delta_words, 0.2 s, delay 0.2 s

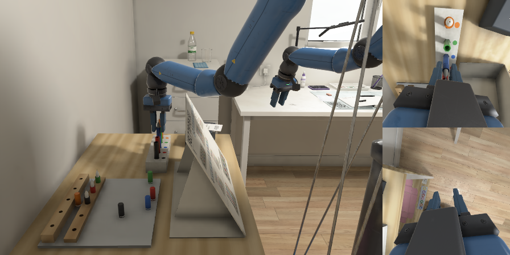R 378 392 1353, -10 95 30, 90 -5 43, 34. L -118 424 1118, 0 100 0, 99 0 -12, 23. Base. Camera 1345, 0 35 94, 100 -1 0

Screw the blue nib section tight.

R right 0 L right 0 ccw 38 close 16
